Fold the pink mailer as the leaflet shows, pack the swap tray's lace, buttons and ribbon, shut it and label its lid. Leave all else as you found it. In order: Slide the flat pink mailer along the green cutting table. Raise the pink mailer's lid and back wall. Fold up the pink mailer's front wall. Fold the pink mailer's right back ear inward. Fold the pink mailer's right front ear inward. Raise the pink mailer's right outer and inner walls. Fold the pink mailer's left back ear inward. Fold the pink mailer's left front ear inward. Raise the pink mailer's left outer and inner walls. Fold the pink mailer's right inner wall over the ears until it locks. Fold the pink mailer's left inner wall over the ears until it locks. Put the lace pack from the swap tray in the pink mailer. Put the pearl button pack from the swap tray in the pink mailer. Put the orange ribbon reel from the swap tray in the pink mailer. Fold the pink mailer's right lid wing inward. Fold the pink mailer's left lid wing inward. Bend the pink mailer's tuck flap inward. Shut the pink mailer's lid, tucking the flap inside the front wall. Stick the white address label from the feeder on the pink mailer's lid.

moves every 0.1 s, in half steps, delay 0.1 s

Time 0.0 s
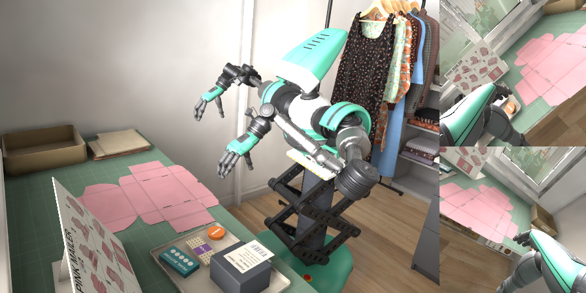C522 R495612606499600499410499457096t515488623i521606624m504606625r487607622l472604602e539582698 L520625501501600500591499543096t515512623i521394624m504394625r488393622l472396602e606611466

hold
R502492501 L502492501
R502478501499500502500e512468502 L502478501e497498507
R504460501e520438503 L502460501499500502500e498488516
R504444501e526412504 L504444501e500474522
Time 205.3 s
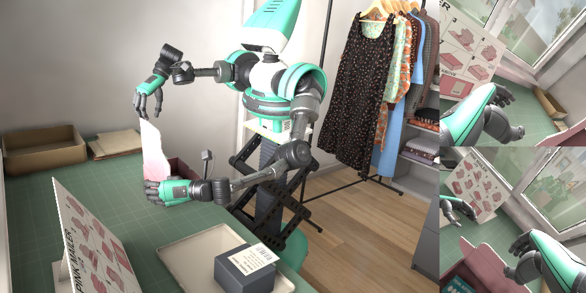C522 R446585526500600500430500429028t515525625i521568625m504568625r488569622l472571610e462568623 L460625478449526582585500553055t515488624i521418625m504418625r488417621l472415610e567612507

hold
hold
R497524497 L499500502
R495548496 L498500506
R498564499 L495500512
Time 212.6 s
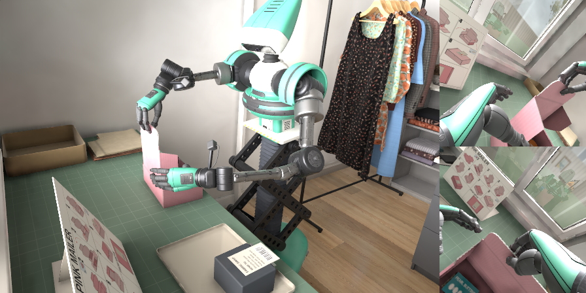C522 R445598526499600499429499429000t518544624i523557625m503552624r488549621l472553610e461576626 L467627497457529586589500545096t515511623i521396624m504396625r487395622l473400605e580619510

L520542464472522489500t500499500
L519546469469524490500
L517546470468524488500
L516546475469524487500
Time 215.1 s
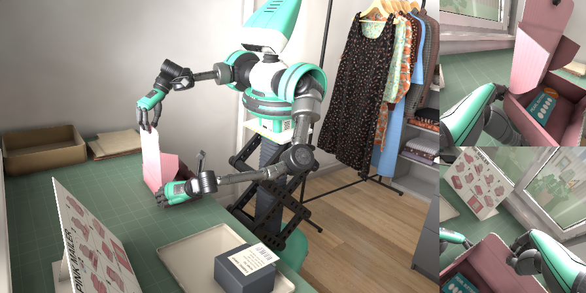C522 R445598526499600499429499429000t518544624i523557625m503552625r488549621l472553610e461576626 L468656511493571570599500510096t515510623i521393624m504396625r487395622l472397603e572618511

Li500505502
L501500498i500501500
hold
hold
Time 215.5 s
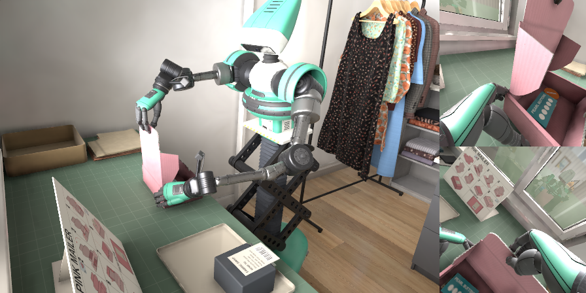C522 R445598526499600499429498429000t518544624i523557625m503553625r488550622l472553610e461576625 L467656510493571570600500510096t515510623i521398625m504396625r487395622l472397603e571618511

R505504504492502512500 Li500498499
R508504506485502527500 Li500497499
R512504508480502533500 Li500496499
R512506508480502533500 Li500495498
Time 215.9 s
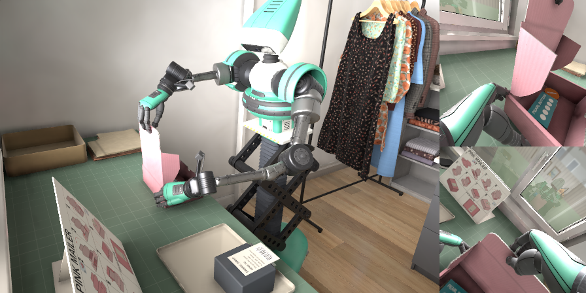C522 R446598526485598491430483431000t518545623i523557625m502553625r488550622l472553610e459578630 L468656510493571570600500510096t515510623i521398625m504396625r487395622l472397603e571618511

R510506506479502534500t502535479m502489494r501494497 Li500498499
R510506506479502534500
R513508509479500534500
R518510510479500534500e496518526
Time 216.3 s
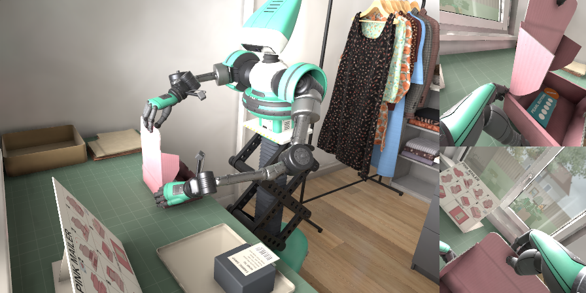C522 R447598527466591479435461435000t518545623i523558625m502553625r487551622l472553610e458581634 L468656510493571570600500510096t515510623i521395624m504396625r487395622l472397603e571618511

R518512510479500534500e496518523
R518514510480500533500l501498499e500520518
R518514510480500533500e503526515
R518516510479500534500e504526514
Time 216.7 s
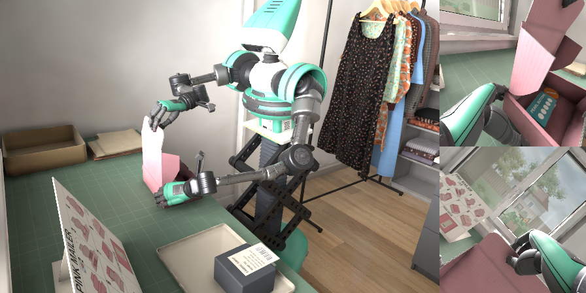C522 R450599529444575466449436443000t518545623i523558625m502553625r487551622l472553610e458586640 L468656510493571570600500510096t515510623i521395624m504396625r487395622l472397603e571618511

R516518509477500536500e505528510 Li500501501
R516520509479500534500e505528507
R516522509479500534500e507528504
R516524509479500534500e510528501 Li501503501
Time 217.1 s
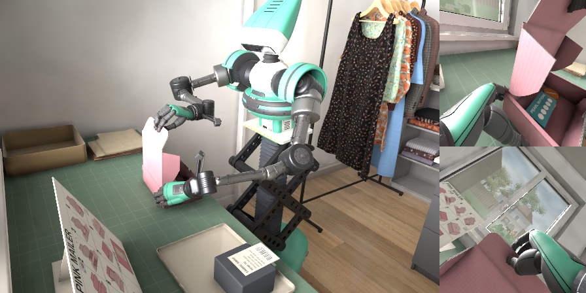C522 R453601531429555456466418453000t518545623i523558625m502553625r487551622l472553609e459591641 L467656511493571570600500510096t515510623i521394624m504396625r487395622l472397603e571618511

R513526509477500536500t501534480i496478490m503488493r501492496e510528498
R513526509479500534500e511528493
R512530508479500534500e513528490
R513532506477500533500e514526486 Li500503500
